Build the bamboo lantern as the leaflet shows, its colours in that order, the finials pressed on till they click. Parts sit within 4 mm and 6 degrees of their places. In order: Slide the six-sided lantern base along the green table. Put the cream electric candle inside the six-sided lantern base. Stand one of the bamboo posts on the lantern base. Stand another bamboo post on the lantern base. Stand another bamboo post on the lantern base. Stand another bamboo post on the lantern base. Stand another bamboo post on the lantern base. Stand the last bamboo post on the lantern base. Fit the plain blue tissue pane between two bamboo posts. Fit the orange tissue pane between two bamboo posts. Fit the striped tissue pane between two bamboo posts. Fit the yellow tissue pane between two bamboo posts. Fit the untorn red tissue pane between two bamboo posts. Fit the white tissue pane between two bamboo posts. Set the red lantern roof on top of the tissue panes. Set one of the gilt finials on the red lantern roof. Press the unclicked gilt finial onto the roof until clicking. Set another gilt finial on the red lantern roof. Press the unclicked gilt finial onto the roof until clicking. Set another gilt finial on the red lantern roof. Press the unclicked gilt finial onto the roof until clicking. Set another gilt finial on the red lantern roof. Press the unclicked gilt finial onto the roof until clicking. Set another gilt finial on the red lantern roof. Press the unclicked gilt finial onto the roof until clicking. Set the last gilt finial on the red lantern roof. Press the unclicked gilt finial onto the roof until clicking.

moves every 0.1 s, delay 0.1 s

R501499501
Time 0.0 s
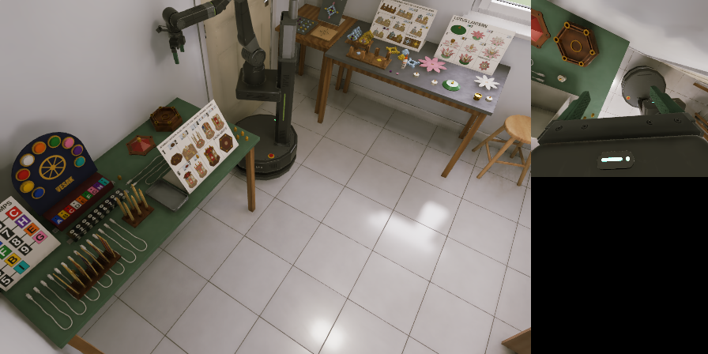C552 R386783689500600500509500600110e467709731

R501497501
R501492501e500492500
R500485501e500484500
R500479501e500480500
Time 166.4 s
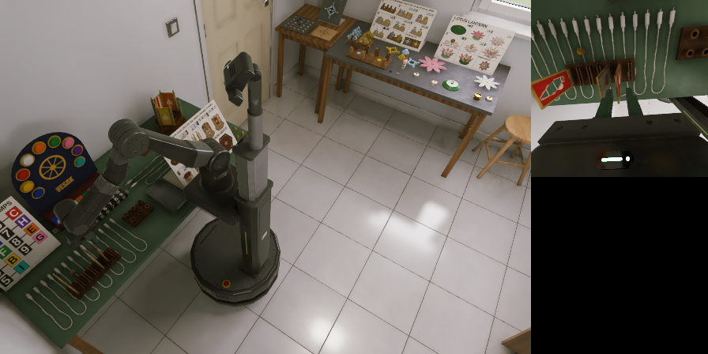C552 R329825420500600500555500584023e392708456

hold
hold
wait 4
R501508501
R501516501
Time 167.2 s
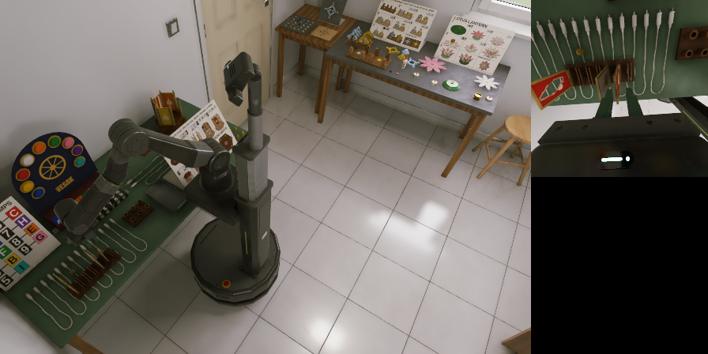C552 R329825421500600500555500584023e391708456

R500518501
R500516501
R501510501
hold
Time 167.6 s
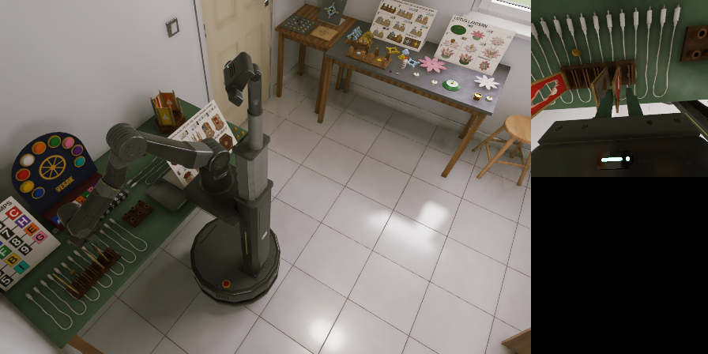C552 R329832421500600500555500584023e389711454

hold
R501499501500500500477
hold
hold
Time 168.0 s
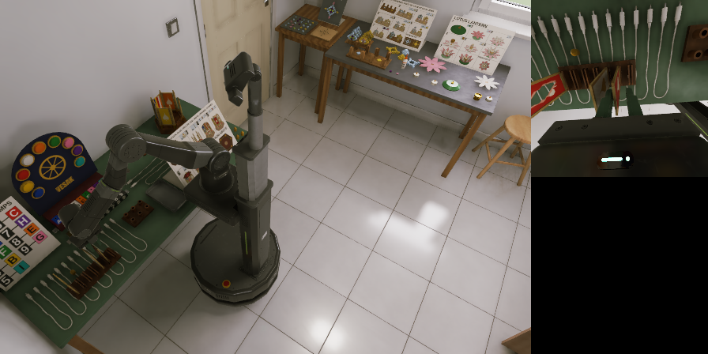C552 R329833421500600500555500584023e389711454

hold
hold
hold
R500485500
R500468500
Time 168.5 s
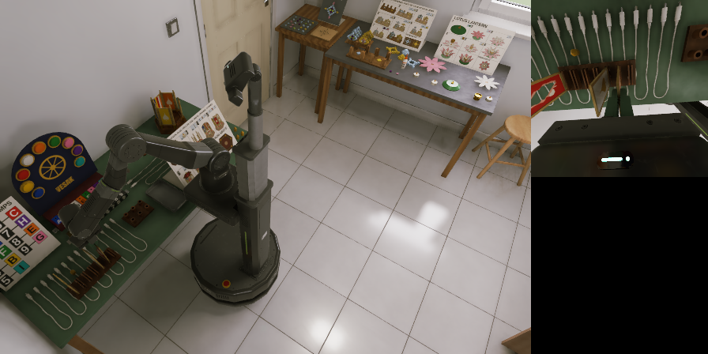C552 R329833421500600500555500584003e389711454

R501452501
R501442501
R501438501
R501441503
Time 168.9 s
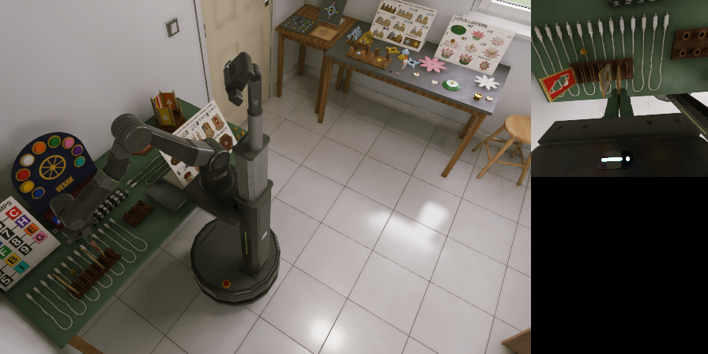C552 R329810421500600500555500584003e398700462

R504457515500504500500
R508475531500509500500
R513488547500511500500
R516493559500512499500
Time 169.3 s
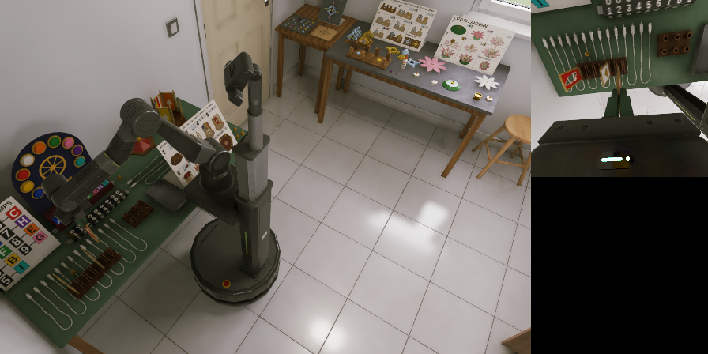C552 R331794430499600500562501578003e405692472

R517495564500513499500
R517496564501513500500
R517496563501513500500
R517496563501513500500
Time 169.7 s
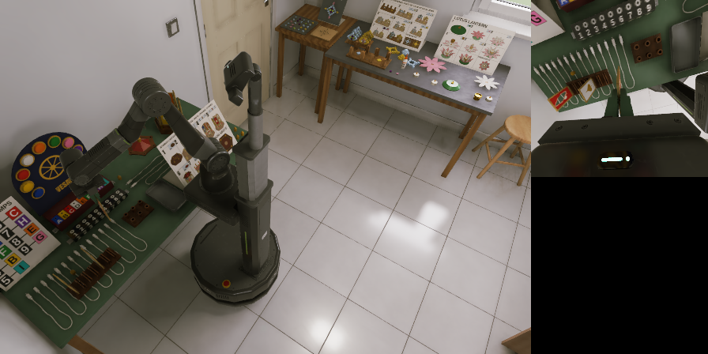C552 R337792454500600499575501567003e412686484

R516496563501512500500
R517496564501512500500
R517496564501513500500
R517496564501513500500
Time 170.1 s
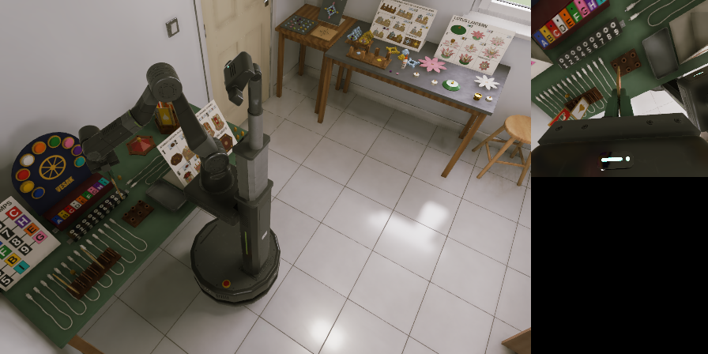C552 R345791482500600500586500551003e421681496

R517496564501513500500
R517496564501513500500
R516496563501512500500
R516496563501512499500
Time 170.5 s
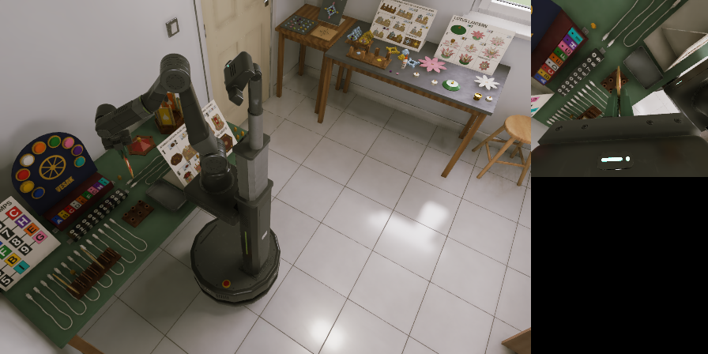C552 R352789511500600500595501533003e429678504

R516495564501513499500
R516496564501513500500
R517496564501512500500
R517496564501512500500
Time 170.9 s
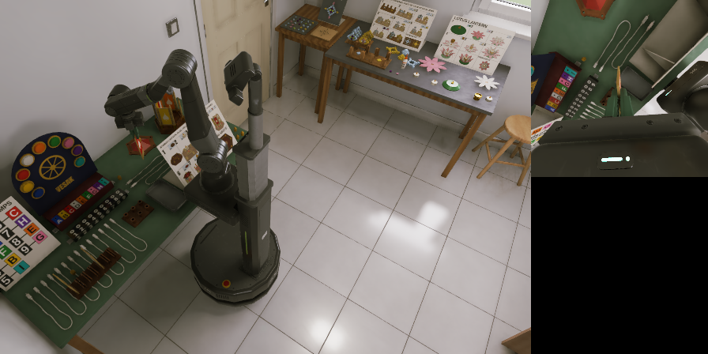C552 R359787538500600499599500514003e431678510

R516496564501513500500
R516496564501513500500
R516496564501513499500
R516496565501513499500
